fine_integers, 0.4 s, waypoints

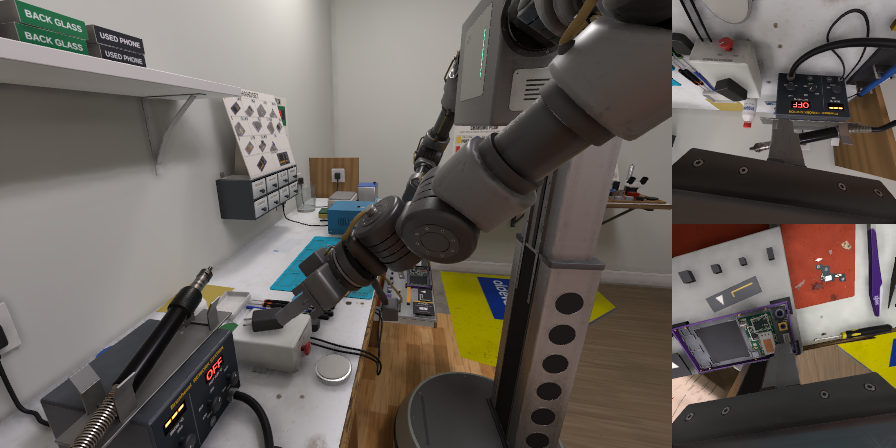R 186 -221 44, -1 0 -100, -7 -100 0, 0. L 474 461 259, 75 -6 -66, 19 97 13, 0. Base. Camera 329 843 528, 16 -94 -30, -99 -16 -3
18561,-22084,4434,31368,-1109,-83,0,47375,46098,25942,2849,22795,519,0,0,0,0

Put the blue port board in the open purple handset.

25507,-8902,5440,31421,-971,-68,1600,47378,46164,25873,2846,22797,511,33,3,-2,-4
